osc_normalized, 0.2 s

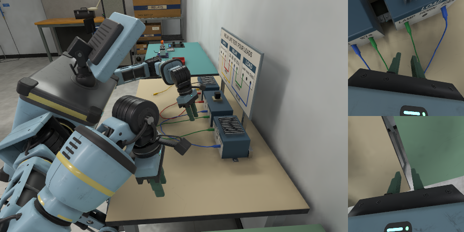R 411 -391 1053, 17 -2 -99, -11 -99 0, 28. L 555 97 943, 28 -19 -94, -57 -82 0, 28. Base. Camera 442 -736 1467, 2 85 -53, 100 -4 -3

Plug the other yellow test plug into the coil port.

[0.000, 0.000, 0.000, 0.000, 0.000, 0.000, 0.49, -0.148, 0.247, -0.004, 0.001, -0.006, -0.431, 0.49, 0.000, 0.000, 0.000]
